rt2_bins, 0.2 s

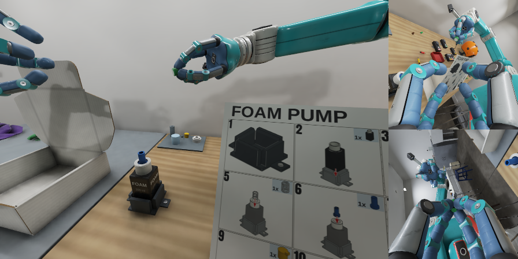R 431 -131 323, 0 96 -27, -81 -16 -56, 5, tips 0 -9 123, 10 0 123, 0 10 123, -8 0 123. L 429 80 330, -2 -99 -15, 15 -15 98, 33, tips 0 25 123, 21 0 123, 0 -21 123, -21 0 123. Base. Head -24 21. Camera 161 -38 302, 85 -38 -35, -41 -91 0

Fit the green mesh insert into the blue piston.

0 130 165 134 159 128 128 255 128 128 128 128 128 128 128 128 128 128 128 128 129 102 127 106 131 130 213 128 125 129 132 128 130 128 124 130 124 128 130 128 128 128 128 128
